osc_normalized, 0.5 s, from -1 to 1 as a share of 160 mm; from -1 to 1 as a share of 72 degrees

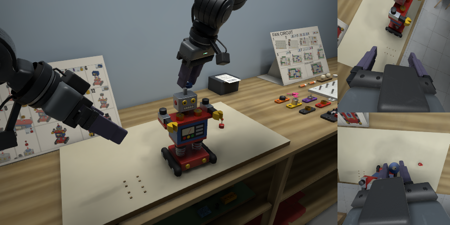R 321 -8 225, 35 17 -92, 42 -91 -1, 31. L 146 227 225, 26 -58 -77, -91 -41 0, 90. Base. Camera -219 195 430, 85 -23 -47, -28 -96 -4

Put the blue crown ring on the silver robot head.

[-0.460, 0.208, 0.262, 0.001, 0.002, 0.087, 0.53, 0.000, 0.000, 0.000, 0.000, 0.000, 0.000, -0.92, 0.000, 0.000, 0.000]
